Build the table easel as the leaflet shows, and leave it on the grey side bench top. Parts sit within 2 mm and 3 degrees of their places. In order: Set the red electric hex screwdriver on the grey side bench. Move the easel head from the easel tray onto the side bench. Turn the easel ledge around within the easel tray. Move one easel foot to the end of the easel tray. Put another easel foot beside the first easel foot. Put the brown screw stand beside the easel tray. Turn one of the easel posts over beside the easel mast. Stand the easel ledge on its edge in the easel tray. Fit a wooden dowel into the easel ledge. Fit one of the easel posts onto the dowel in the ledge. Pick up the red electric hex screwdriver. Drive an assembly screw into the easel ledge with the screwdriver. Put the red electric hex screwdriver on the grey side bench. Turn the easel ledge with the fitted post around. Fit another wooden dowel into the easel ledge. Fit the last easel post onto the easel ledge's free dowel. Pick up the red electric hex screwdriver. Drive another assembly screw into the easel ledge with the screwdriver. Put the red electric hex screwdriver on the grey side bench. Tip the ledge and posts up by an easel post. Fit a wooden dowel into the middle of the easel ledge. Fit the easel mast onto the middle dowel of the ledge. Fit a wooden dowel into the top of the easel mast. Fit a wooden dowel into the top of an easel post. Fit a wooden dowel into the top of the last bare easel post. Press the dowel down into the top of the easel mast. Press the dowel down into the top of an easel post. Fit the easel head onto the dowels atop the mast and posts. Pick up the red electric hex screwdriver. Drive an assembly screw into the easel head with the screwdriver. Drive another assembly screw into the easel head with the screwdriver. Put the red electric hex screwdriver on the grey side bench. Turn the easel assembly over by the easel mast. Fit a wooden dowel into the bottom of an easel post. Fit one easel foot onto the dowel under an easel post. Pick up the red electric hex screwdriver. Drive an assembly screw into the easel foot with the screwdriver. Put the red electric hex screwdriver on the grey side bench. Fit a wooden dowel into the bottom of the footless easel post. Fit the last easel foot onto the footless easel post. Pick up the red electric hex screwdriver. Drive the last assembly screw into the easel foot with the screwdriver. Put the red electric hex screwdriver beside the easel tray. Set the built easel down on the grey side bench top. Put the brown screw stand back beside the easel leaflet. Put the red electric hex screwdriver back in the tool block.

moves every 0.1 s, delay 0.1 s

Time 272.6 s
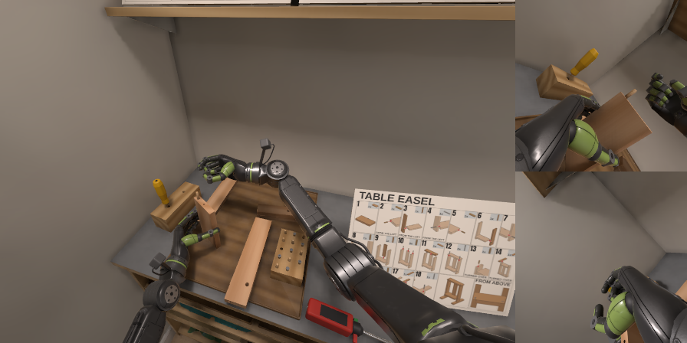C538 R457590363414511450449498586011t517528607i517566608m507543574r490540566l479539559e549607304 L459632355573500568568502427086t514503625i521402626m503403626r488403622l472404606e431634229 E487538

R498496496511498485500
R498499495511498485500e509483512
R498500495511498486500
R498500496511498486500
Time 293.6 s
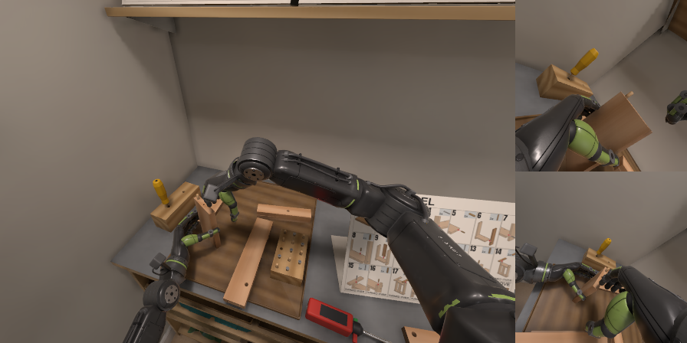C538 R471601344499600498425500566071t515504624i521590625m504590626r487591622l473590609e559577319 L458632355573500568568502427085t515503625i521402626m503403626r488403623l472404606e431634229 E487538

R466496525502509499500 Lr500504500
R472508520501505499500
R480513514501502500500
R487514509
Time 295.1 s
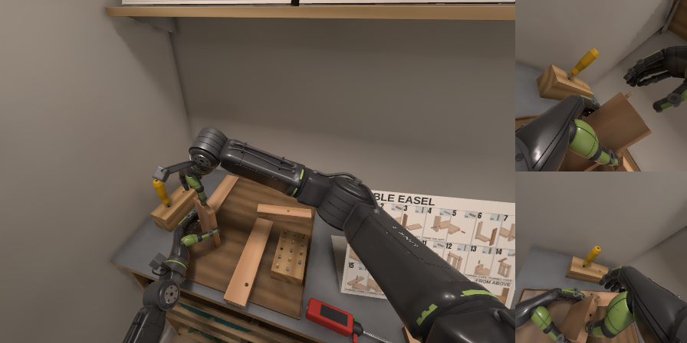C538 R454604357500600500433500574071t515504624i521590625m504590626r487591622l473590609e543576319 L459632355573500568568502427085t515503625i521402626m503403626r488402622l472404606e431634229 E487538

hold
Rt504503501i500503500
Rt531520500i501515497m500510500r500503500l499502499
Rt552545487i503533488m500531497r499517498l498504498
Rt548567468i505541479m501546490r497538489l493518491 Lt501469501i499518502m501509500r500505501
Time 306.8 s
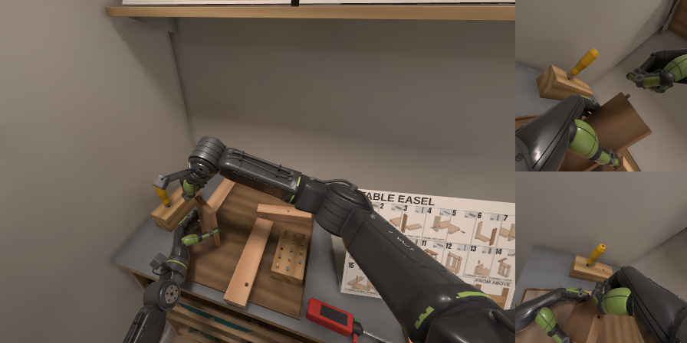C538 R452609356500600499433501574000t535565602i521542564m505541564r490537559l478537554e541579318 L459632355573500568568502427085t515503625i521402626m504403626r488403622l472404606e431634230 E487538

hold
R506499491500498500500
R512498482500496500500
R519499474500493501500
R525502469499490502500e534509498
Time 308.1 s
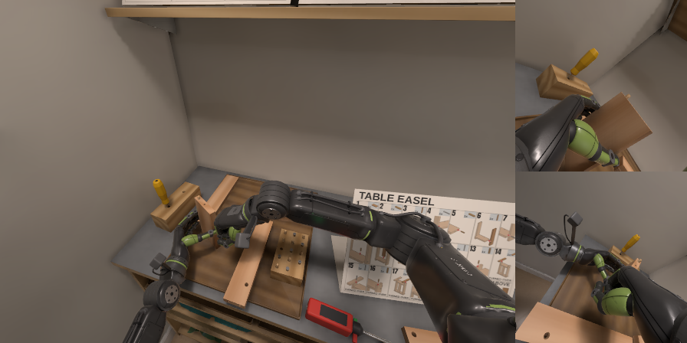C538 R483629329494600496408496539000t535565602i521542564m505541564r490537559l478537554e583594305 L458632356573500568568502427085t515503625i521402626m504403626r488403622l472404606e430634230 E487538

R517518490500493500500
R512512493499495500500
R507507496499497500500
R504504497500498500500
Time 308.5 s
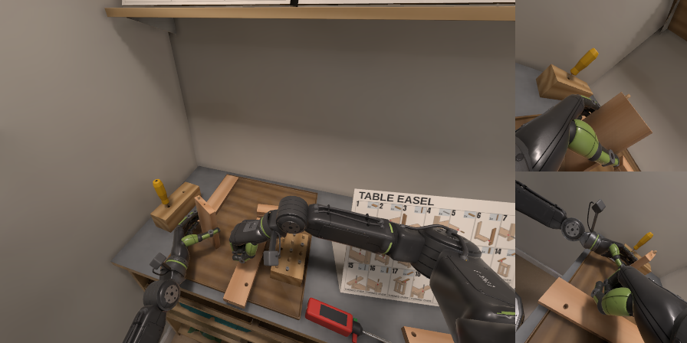C538 R489636326494600495405496530000t535565602i521542564m505541564r490537559l478537554e589594301 L458632356573500568568502427085t515503625i521402626m504403626r488403622l472404606e430634230 E487538

R502502498
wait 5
R499499499
hold
hold
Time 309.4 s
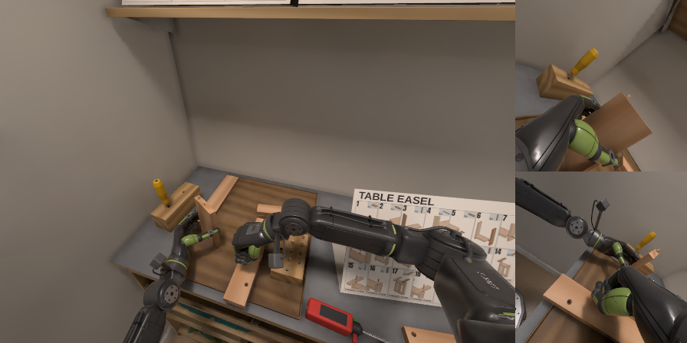C538 R490637325494600495404496529000t535565602i521542564m505541564r490537559l478537554e589595301 L458632356573500568568502427085t515503625i521402626m504403626r488403622l472404606e430634230 E487538

hold
Rt500499502i500498504m500499501
Rt499488511i500494525m500498513r500499503l501500501
Rt496466522i501511551m499510541r500498525l502494511
Rt490442520i502549556m499542556r498527557l500506540
Rt485448511i503564535m498564543r497563556l495540552
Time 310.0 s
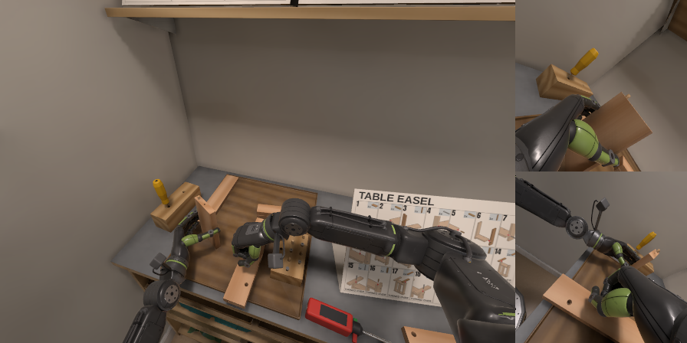C538 R490637325494600495404496529000t533541620i520542606m506543595r490534577l479532563e589595301 L458632356573500568568502427085t515503625i521402626m504403626r488403622l472404606e430634230 E487538

Rt488462501i499546508m500552518r498563531l494572530
Rt490479496i498520497l495555507
Rt494488496i499509497m500510499r500515498l497525495
Rr500509499l500505498
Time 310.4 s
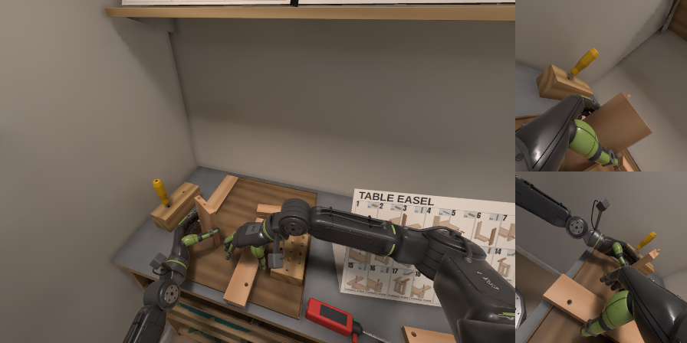C538 R490637325494600495404496529094t517492624i521600626m504603626r488599623l473599605e589595301 L458632356573500568568502427085t515503625i521402626m504403626r488403622l472404606e430634230 E487538

Rt499497499r500506499l499504498
hold
hold
R500502499t500511502i500491500m500489500r500490500l501491504
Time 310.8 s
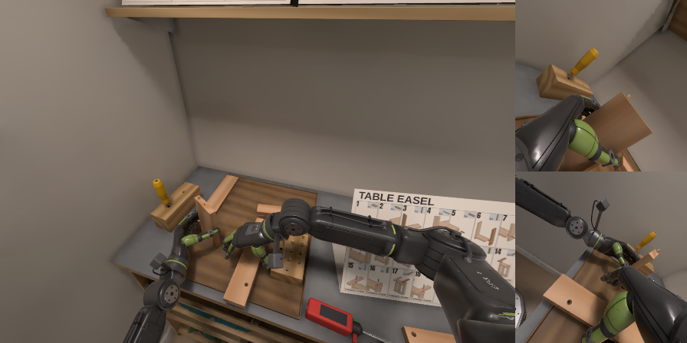C538 R490637325494600495404496529096t515487623i521602625m504606625r487607622l472604603e589595301 L458632356573500568568502427085t515503625i521402626m504403626r488403622l472404606e430634230 E487538

R500505499500501500500t500516502i500490500m500488500r500488500l501491505
R500506499t499509501i500490499m500488500r500488500l500493503
R500505499t499505500i500497499m500495500r500495500l500496502
R499506499500501501500t500501500m500499500r500496500
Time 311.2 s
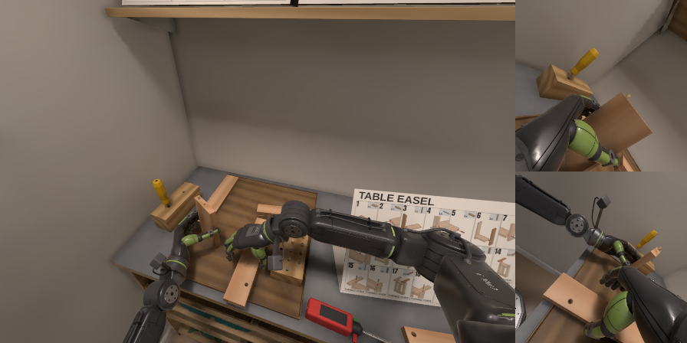C538 R490640325494600495405496530077t515500624i521591625m504593625r487593622l472594607e589596300 L458632356573500568568502427085t515503625i521402626m504403626r488403622l472404606e430634230 E487538

R499506499t501515500i500493501m500497500
R500506499t500502500i500499500
R500506499t500514500i500492501m500495500
R500506499500501500500t500495500i500503500m500499500
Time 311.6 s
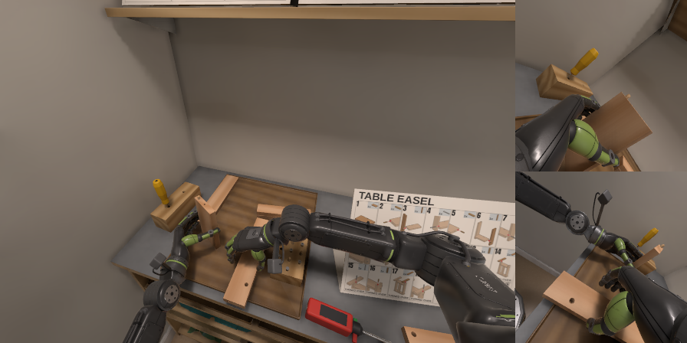C538 R490643325493600495405495531066t515508625i521587625m504590625r488591622l472592608e589597299 L458632356573500568568502427085t515503625i521402626m504403626r488403622l472404606e430634230 E487538

R500507499
R500510499
R500513499m500501500
R500510499 Lt501469501i499517502r500505501
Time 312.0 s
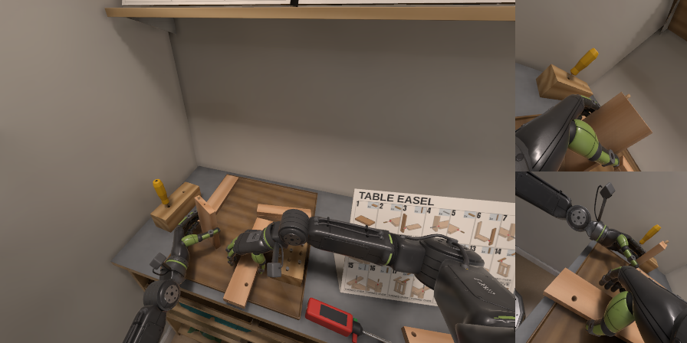C538 R490647325493600495405495532070t515505625i521590626m504589625r488591622l472592608e589599298 L458632356573500568568502427085t515503625i521402626m504403626r488403622l472404606e430634230 E487538

R500506499
hold
hold
R499499499t500503500i500496500m500495500r500495500l500495501
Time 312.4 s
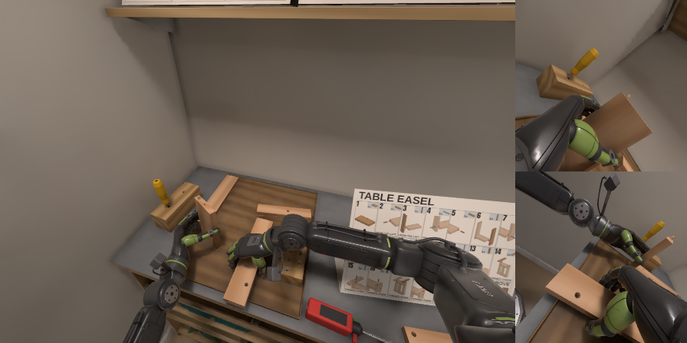C538 R490650325493600495405495532070t515504625i521590626m504590625r488591622l472592608e589600298 L458632356573500568568502427085t515503625i521402626m504403626r488403622l472404606e430634230 E487538

hold
Rt500503500i500496500m500495500r500495500l500494500
Rt500503500i500496500m500495500r500495500l500495500
Rt500503500i500496500m500495500r500495500l500495500
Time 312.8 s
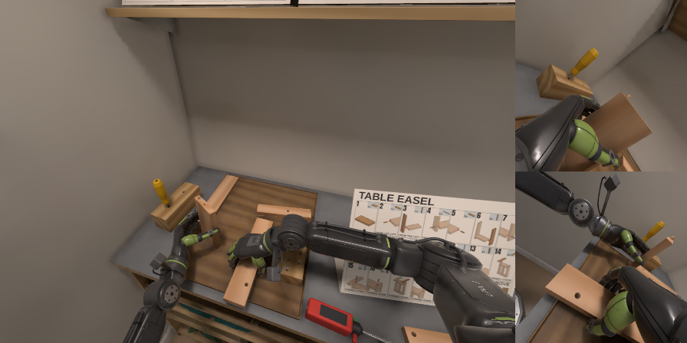C538 R490650325493600495405495532062t515507625i521585626m504584625r488585622l473585609e589600298 L458632356573500568568502427085t515503625i521402626m504403626r488403622l472404606e430634230 E487538

Rt500503500i500496500m500495500r500495500l500494500
Rt500499500i500495500m499500500r500495500l500495500
Ri500495500m500501500r500501500l500495500
Ri500500499m500499500r500500499l500499500
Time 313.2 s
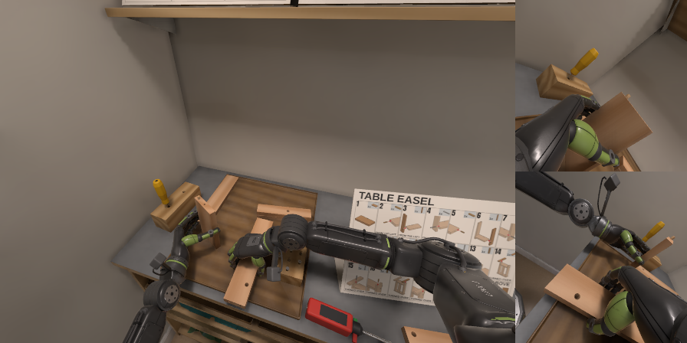C538 R490650325493600495405495532058t515507625i521580626m504581625r488580622l472579609e589600298 L458632356573500568568502427085t515503625i521402626m504403626r488403622l472404606e430634230 E487538

Rt501521498i500492499m500494499r500497500l500499500
Rt503540492i500482497m500489498r500495500
Rt504551483i499474494m500485496r500493499l500497500
Rt504549484
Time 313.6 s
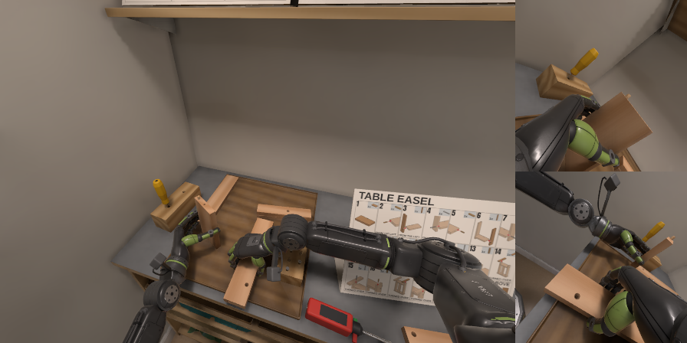C538 R490650325493600495405495532054t516511625i521580625m504580625r487580622l472578609e589600298 L458632356573500568568502427085t515503625i521402626m504403626r488403622l472404606e430634230 E487538

Rt503550483i499470493m501482496r501492499l500496500
Rl501496500
Rt502550482l501496500
Rl501496500
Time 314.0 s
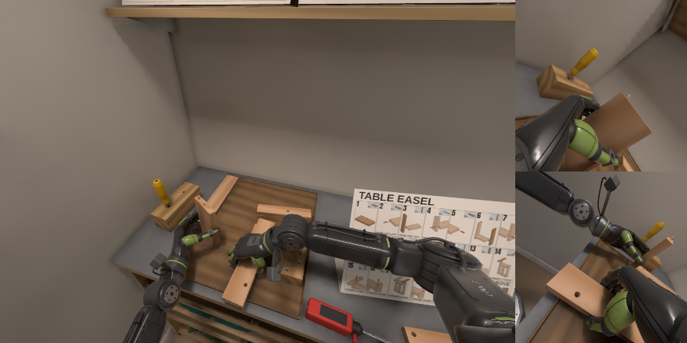C538 R490650325493600495405495532053t517511625i520580625m504580625r487579621l472576609e589600298 L458632356573500568568502427085t515503625i521402626m504403626r488403622l472404606e430634230 E487538

hold
hold
hold
hold
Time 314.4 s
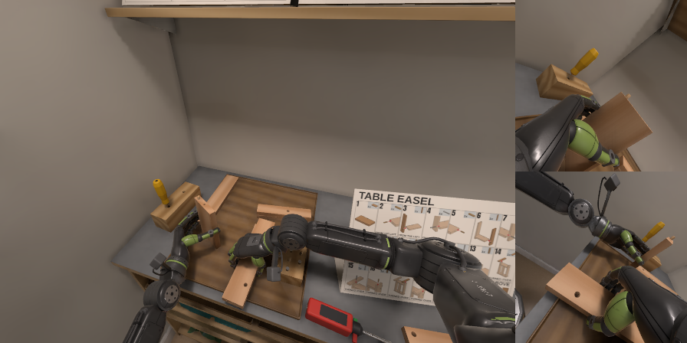C538 R490650325493600495405495532053t517511625i520580625m504580626r487579621l473576609e589600298 L458632356573500568568502427085t515503625i521402626m504403626r488403622l472404606e430634230 E487538

Rt501550482 Lt499469501r500504500
hold
hold
hold
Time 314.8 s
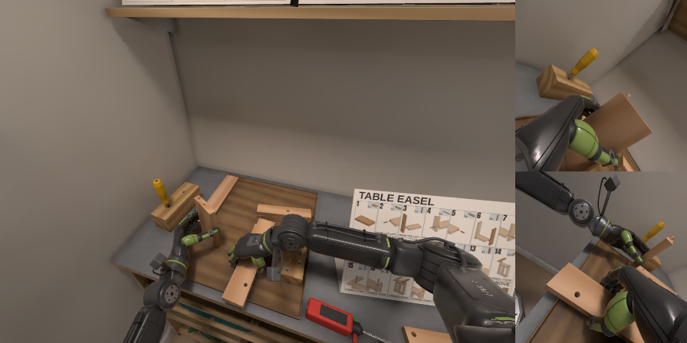C538 R490650325493600495405495532053t517511625i520580625m504580626r487579621l473576609e589600298 L458632356573500568568502427085t515503625i521402626m504403626r488403622l472404606e430634230 E487538

Rt500550482
Lr500505501
hold
hold
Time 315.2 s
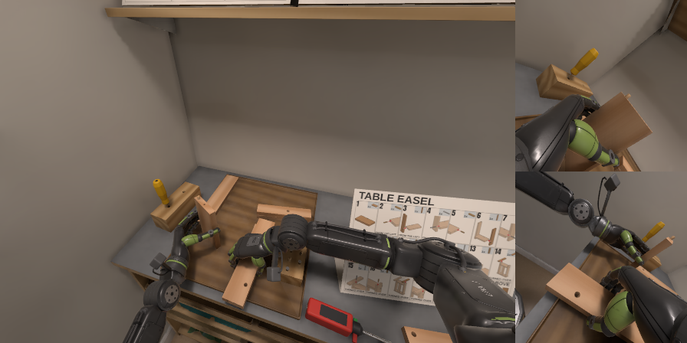C538 R490650325493600495405495532053t517511625i520580625m504580626r487579621l472576609e589600298 L458632356573500568568502427085t515503625i521402626m504403626r488403622l472404606e430634230 E487538

hold
hold
Rt499551482
hold
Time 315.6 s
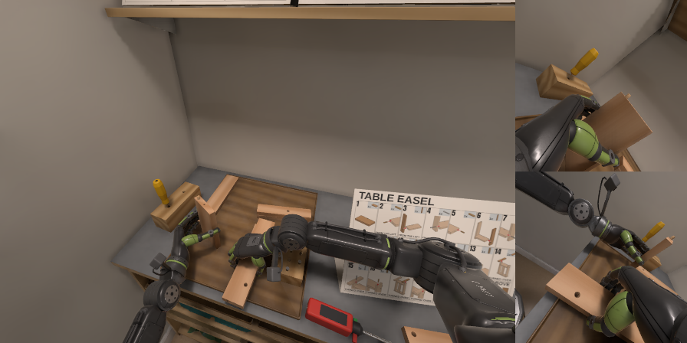C538 R490650325493600495405495532053t517511625i520580625m504579626r487579621l472576609e589600298 L458632356573500568568502427085t515503625i521402626m504403626r488403622l472404606e430634230 E487538

hold
hold
R500490499
R500479500
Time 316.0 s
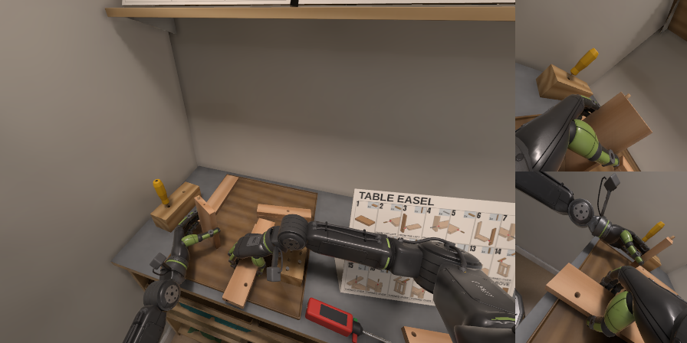C538 R490649325493600495405495532053t516511625i520579625m504579626r487579622l473576609e589599298 L458632356573500568568502427085t515503625i521402626m504403626r488403622l472404606e430634230 E487538

R497470501500502500500
R494467502500504500500e497488511
R488462504500508500500
R483459507500512500500
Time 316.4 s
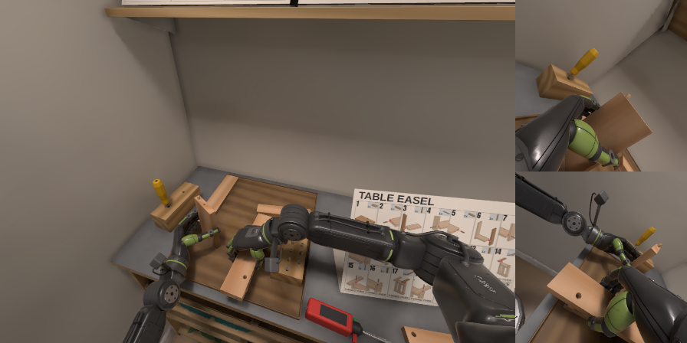C538 R488637326493600495407495536053t515511625i520579625m504580626r488580622l473574609e587595302 L458632356573500568568502427085t515503625i521402626m504403626r488403622l472404606e431634230 E487538

R480456509500515500500
R478453510500516500500
R476453513500516500500
R476456518499516499500
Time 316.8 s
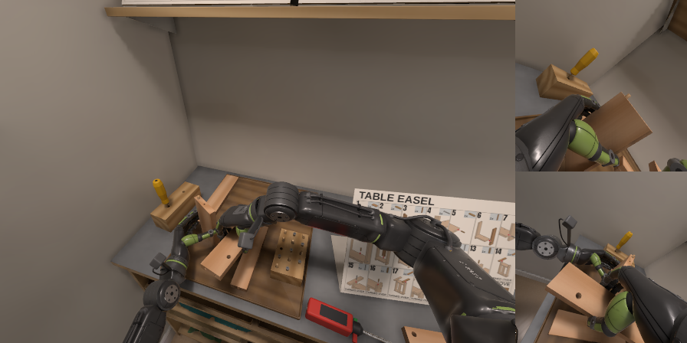C538 R480618330492600496417495556053t515511625i520579625m504580626r488580622l473574609e576590310 L458632356573500568568502427085t515503625i521402626m504403626r488403622l472404606e431634230 E487538

R478462527499515499500i501471493m501482495l499499500
R479469535500512500500
R481481541501508500500
R485490544501505500500
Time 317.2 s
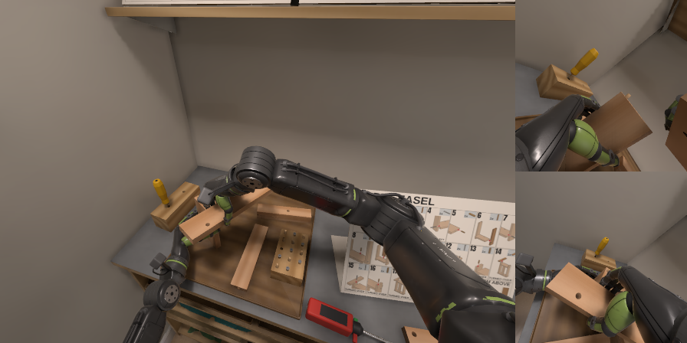C538 R470603344491600496431497572053t515511625i522579625m504580626r488580622l472574609e561583317 L459632356573500568568502427085t515503625i521402626m504403626r488403622l472404606e431634230 E487538

R489497541e482487506
R492501535e485490504
R495502527
R497502519
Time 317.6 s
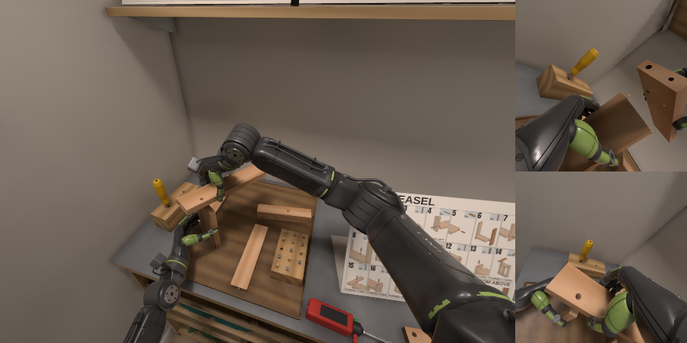C538 R465603361491600495433498574053t514511625i522579625m504580626r488580622l472574609e554579319 L459632355573500568568502427085t515503625i521402626m504403626r488403622l472404606e431634229 E487538

R498500512
R499499506
R500499502t503551482
hold
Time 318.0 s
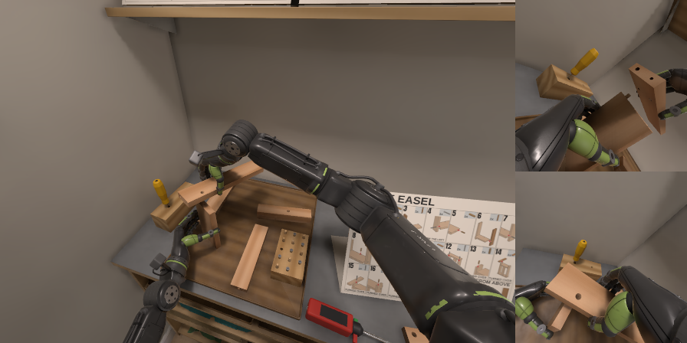C538 R464604366491600496433497574053t514511625i522579625m504580626r488580622l472574609e552579319 L459632355573500568568502427085t515503625i521402626m504403626r488403622l472404606e431634229 E487538

hold
R501498499501501499500
hold
hold
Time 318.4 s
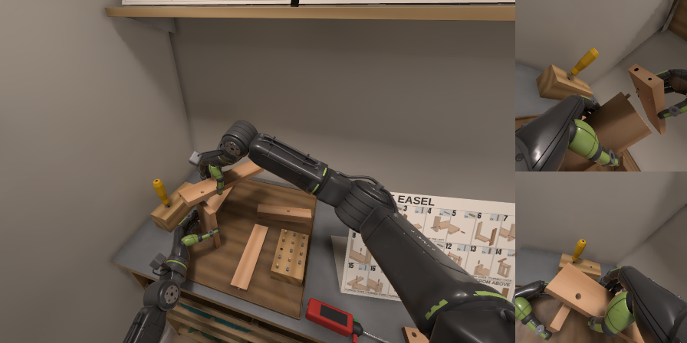C538 R464604366492600497433497574053t514511625i522579625m504580626r488580622l472574609e552578319 L459632355573500568568502427085t515503625i521402626m504403626r488403622l472404606e431634229 E487538

hold
hold
R499503498503500498500t504551482i498471493l500499500
R498507497505500496500
R498507497504501496500
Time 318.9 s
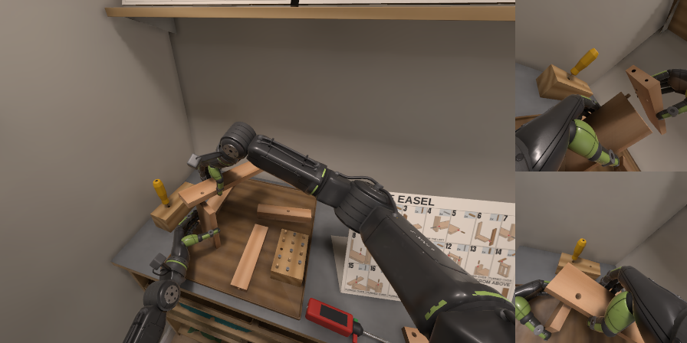C538 R464606365494600500433496574053t515511625i521579625m504580626r488580622l472574609e552579319 L459632355573500568568502427085t515503625i521402626m504403626r488403622l472404606e431634229 E487538

R500505498503501498500
R501503498
R501502499
R500503499
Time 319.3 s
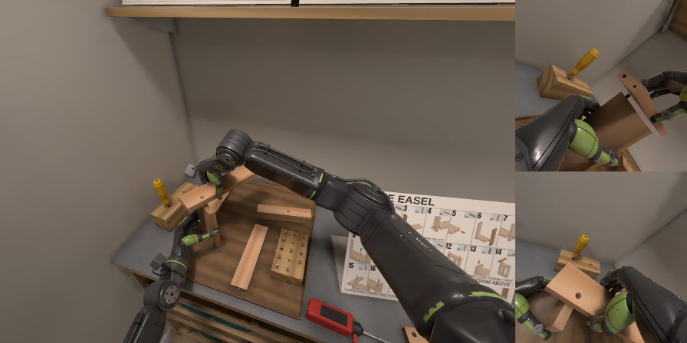C538 R464608365496600503434495575053t515511625i521579625m504580626r488580622l472574609e552580319 L459632355573500568568502427085t515503625i521402626m504403626r488403622l472404606e431634229 E487538

R500504499
R500504499
R500504499
hold
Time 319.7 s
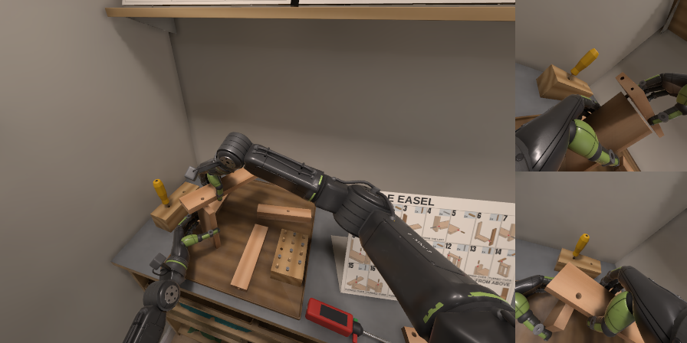C538 R464609366496600503434495575053t515511625i521579625m504580626r488580622l472574609e552581318 L458632356573500568568502427085t515503625i521402626m504403626r488403622l472404606e431634230 E487538

R500502499 Lr501504500
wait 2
R500504499500500499500
R500507499500499498500
R499508499
R499509499
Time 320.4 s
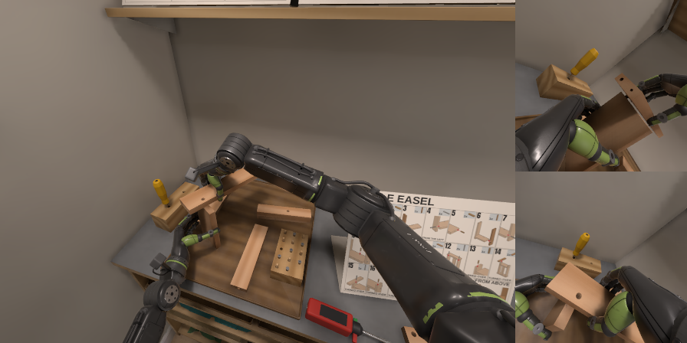C538 R464610366497600503433496574053t515511625i521579625m504580626r488580622l472574609e551581319 L458632356573500568568502427085t515503625i521402626m504403626r488402622l472404606e430634230 E487538

R499510498500500499500
R500511498t505551482i500472493r500492498
hold
hold
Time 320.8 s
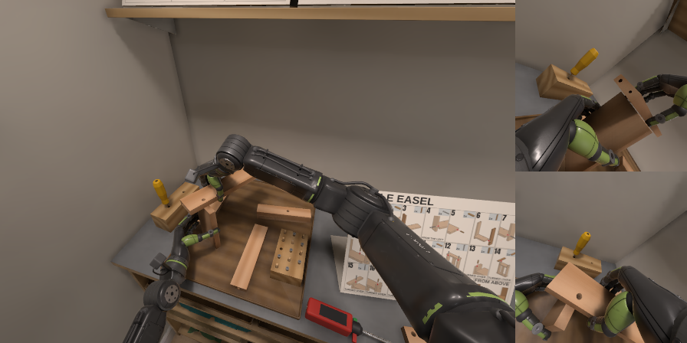C538 R464611366497600504433495574053t514511624i521579625m504579625r488580621l472574609e551581319 L458632356573500568568502427085t515503625i521402626m504403626r488402622l472404606e430634230 E487538

hold
R499510497
R499512497
hold
R499512497m500484496r500494500l500499500
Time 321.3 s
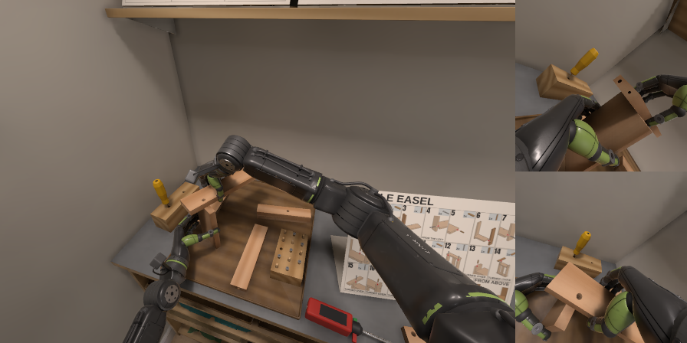C538 R464611366497600504433495574053t514510624i522578625m504579625r488580621l472574609e551582319 L458632356573500568568502427085t515503625i521402626m504402626r488402622l472404606e430634230 E487538

hold
R499512497499500499500
hold
R499511497 Lt500469501r500506501
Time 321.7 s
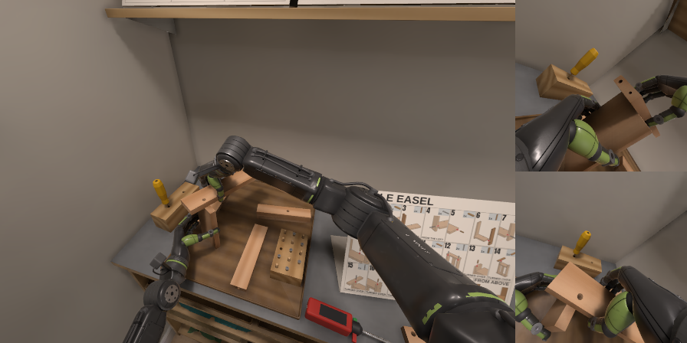C538 R464612367498600504433495574053t514510624i522578625m503579625r487580622l472574609e551582319 L458632356573500568568502427085t515503625i521402626m504402626r488402622l472404606e430634230 E487538

hold
hold
hold
hold
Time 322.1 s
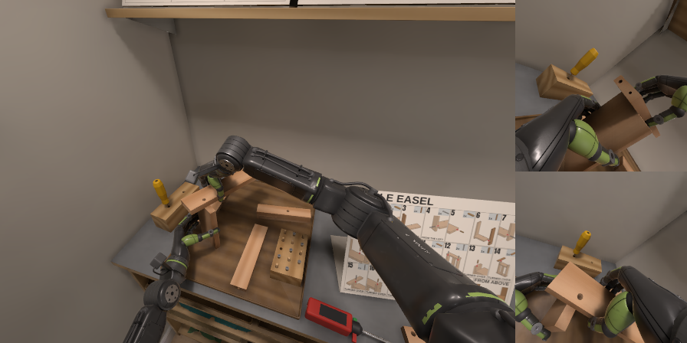C538 R464612367498600504433495574053t513510624i522578625m503579625r487580622l472574609e551582319 L458632356573500568568502427085t515503625i521402626m504402626r488402622l472404606e430634230 E487538

hold
hold
hold
hold
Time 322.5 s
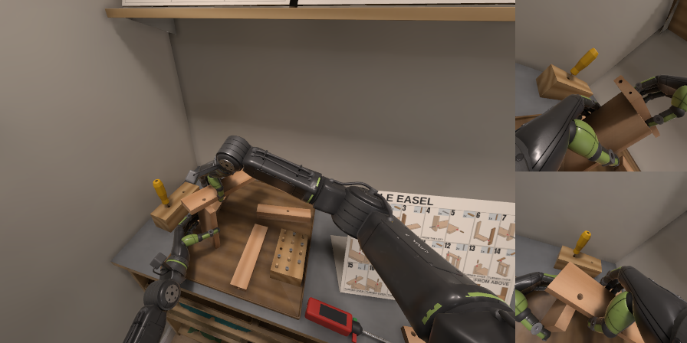C538 R464612367498600504433495574053t513510624i522578625m503579625r487580622l472574609e551582319 L458632356573500568568502427085t515503625i521402626m504402626r488402622l472404606e431634230 E487538

hold
hold
hold
hold
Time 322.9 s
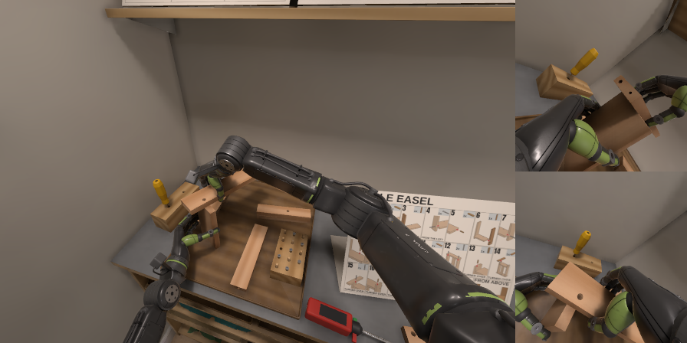C538 R464612367498600504433495574053t513510624i522578625m503579625r487580622l472574609e551582319 L458632356573500568568502427085t515503625i521402626m504402626r488402622l472404606e431634230 E487538

Lt500483502i500510502m500505500r500503500
Lt500498500i500501500m500501500r500501500
Lt500502500i500498500m500498500r500498500l500498500
Lt500503499i500497499m500496500r500496500
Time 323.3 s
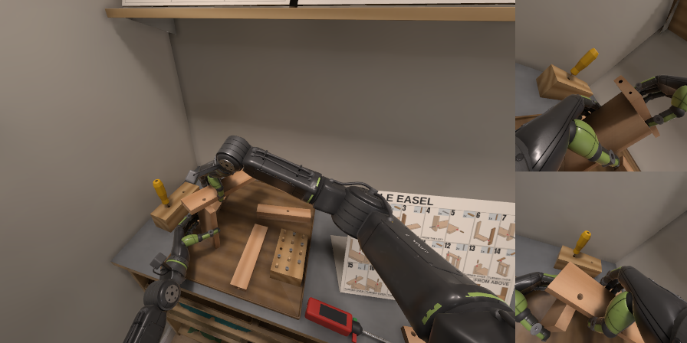C538 R464612367498600504433495574053t513510624i522578625m503579625r487580622l472574609e551582319 L458632356573500568568502427090t515505625i522399626m504401626r488401622l472404606e430634230 E487538

Lt500504499i500497499m500493500r500495500l500495498
Lt500505499i499497499m500494500r500494500l500490494
Lt500505499i499496499l500492496
Li499495499l500497498
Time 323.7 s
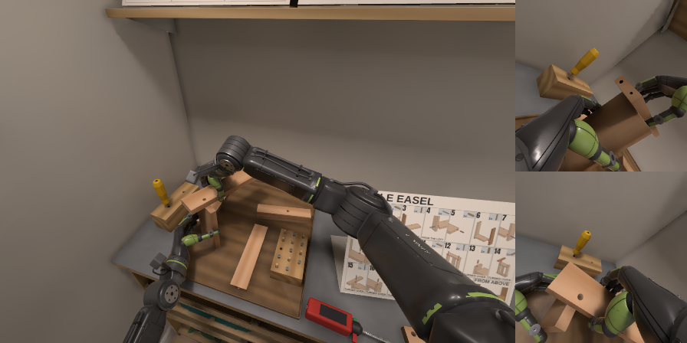C538 R464612367498600504433495574053t513510624i522578625m503579625r487580622l472574609e551582319 L458632356573500568568502427096t515511624i521396625m504394626r488394622l473396602e430634230 E487538

Li500498499r500499500
L499499500
hold
hold
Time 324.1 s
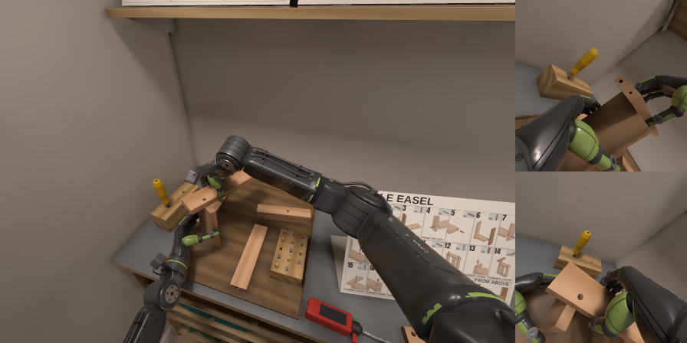C538 R464612367498600504433495574053t513510624i522578625m503579625r487580622l472574609e551582319 L458632356573500568568502427096t515512623i521394624m504394626r488393622l472395602e430634230 E487538

Ll500501501
hold
hold
hold
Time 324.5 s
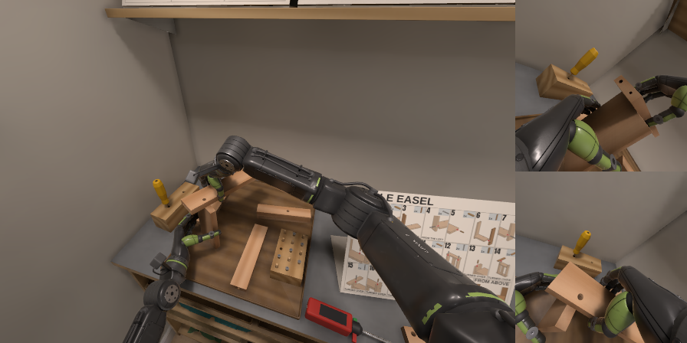C538 R464612367498600504433495574053t513510624i522578625m503579625r487580622l472574609e551582319 L458632356573500568568502427096t515512623i521394624m504394626r488393622l472396602e430634230 E487538

Ll499500500
hold
hold
hold
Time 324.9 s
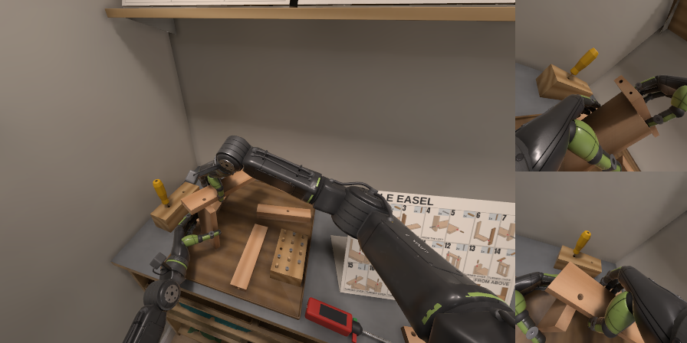C538 R464612367498600504433495574053t513510624i522578625m503579625r487580622l472574609e551582319 L458632356573500568568502427096t515512623i521394624m504394626r488393622l472397603e430634230 E487538

Ll500498499
hold
hold
hold
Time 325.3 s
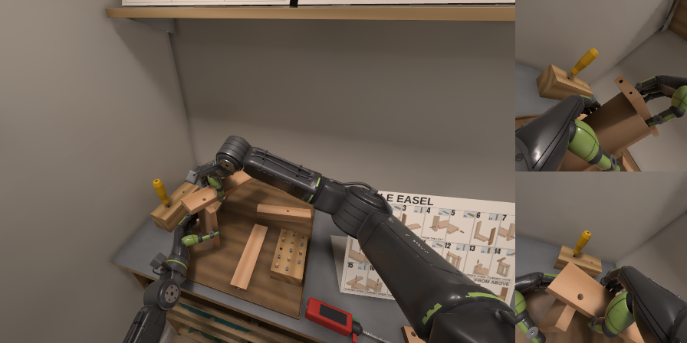C538 R464612367498600504433495574053t513510624i522578625m503579625r487580622l472574609e551582319 L458632356573500568568502427096t515512623i521394624m504394626r488393622l472396602e430634230 E487538

hold
hold
hold
hold
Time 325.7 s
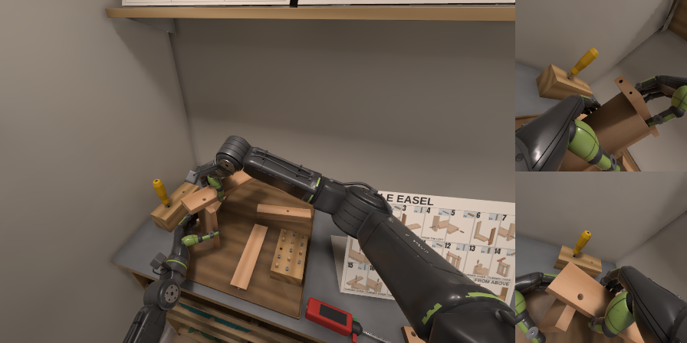C538 R464612367498600504433495574053t513510624i522578625m503579625r487580622l472574609e551582319 L458632356573500568568502427096t515512623i521394624m504394626r488393622l472395602e430634230 E487538

L502505501499501500500
L505510504499502501500
L505511505499502501500
L504510504498501501500
